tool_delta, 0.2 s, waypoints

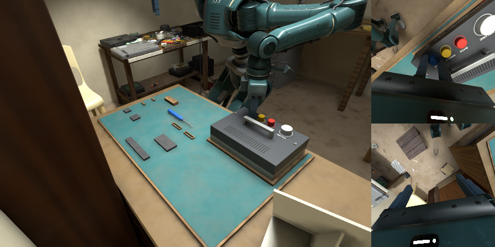R -167 170 1270, 0 100 0, 24 0 -97, 110. L 191 385 584, -1 100 -1, -21 -1 -98, 25. Base. Camera 477, -4 58 81, 100 6 0

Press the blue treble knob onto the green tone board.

R500500500 L500500500500500500509 B500500500
